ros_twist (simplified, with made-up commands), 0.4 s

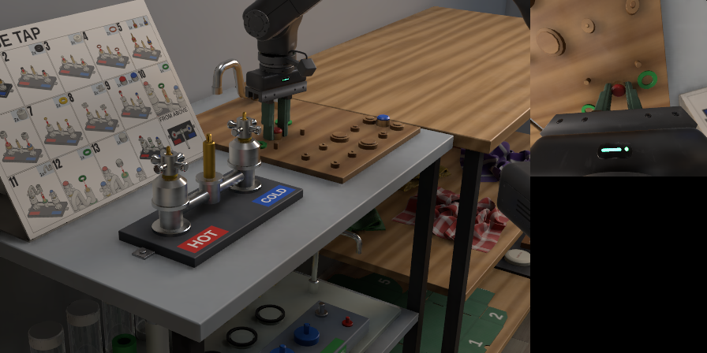R 446 440 26, 0 0 -100, -48 88 0, 24. Base. Camera -925 768 546, 89 -20 -40, -21 -98 1

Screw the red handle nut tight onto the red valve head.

twist: {linear: {x: -0.013, y: 0.009, z: 0.082}, angular: {x: -0.01, y: 0.01, z: 0.11}}
gripper: {position: 0.000}
cmd_vel: {linear: {x: 0.000, y: 0.000}, angular: {z: 0.000}}
